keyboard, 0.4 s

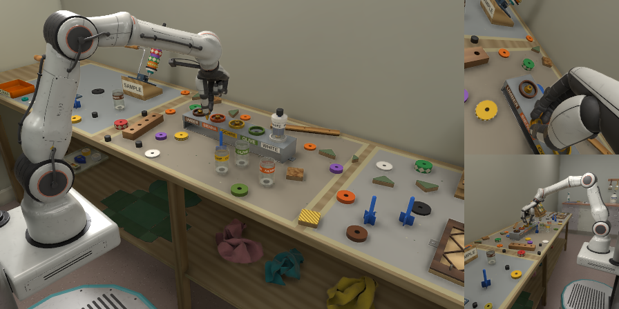R -88 582 1340, 0 100 0, 6 0 100, 8, tips 22 51 177, 34 78 178, 9 82 178, -14 61 79, -31 59 72. Base. Camera 1518, 0 50 86, 100 -1 0

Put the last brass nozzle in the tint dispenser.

> d89 r6 s24 e1 x8
